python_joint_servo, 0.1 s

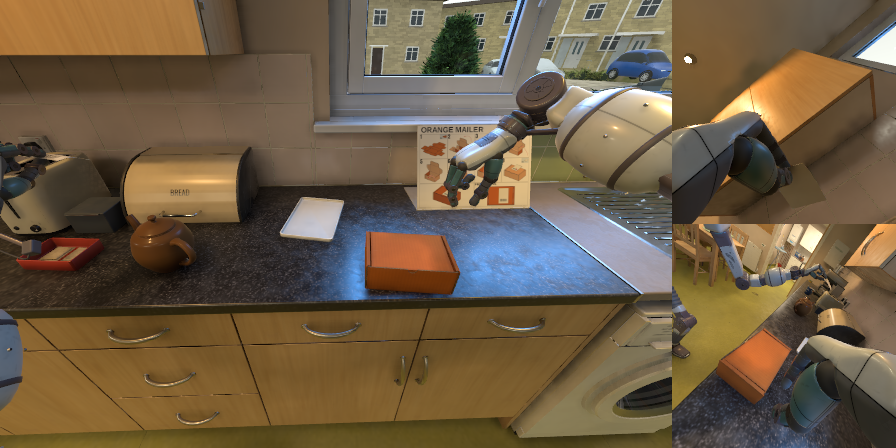R joints 113 50 -70 72 116 -91 -67, 797 -321 179, 0 -1 -100, -4 100 -1, 15, tips 21 33 153, 23 83 155, 9 54 93. L joints 46 30 31 100 -85 18 116, 772 649 293, 99 13 -7, -7 1 -100, 0, tips 22 -50 153, 25 -66 155, 9 -56 78. Torso joints 427. Base. Head 0 34. Camera 228 1 488, 83 0 -56, 0 -100 0
right.servo_j([1.970, 0.866, -1.221, 1.256, 2.027, -1.584, -1.170])
right.gripper.move(0.015)
right.move_thumb(0.021, 0.033, 0.153)
right.move_index(0.023, 0.083, 0.155)
right.move_middle(0.009, 0.054, 0.093)
left.servo_j([0.796, 0.523, 0.538, 1.741, -1.491, 0.309, 2.018])
left.gripper.move(0.000)
left.move_thumb(0.022, -0.050, 0.153)
left.move_index(0.025, -0.066, 0.155)
left.move_middle(0.009, -0.056, 0.078)
torso.move(0.427)
base.move(0.000, 0.000, 0.000)
head.move(-0.001, 0.593)

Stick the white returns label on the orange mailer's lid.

right.servo_j([1.969, 0.867, -1.220, 1.257, 2.028, -1.584, -1.171])
right.gripper.move(0.016)
right.move_thumb(0.021, 0.032, 0.153)
right.move_middle(0.008, 0.054, 0.092)
left.servo_j([0.883, 0.322, 0.624, 1.757, -1.261, 0.414, 1.620])
left.move_thumb(0.023, -0.055, 0.152)
left.move_index(0.025, -0.062, 0.153)
head.move(-0.003, 0.593)
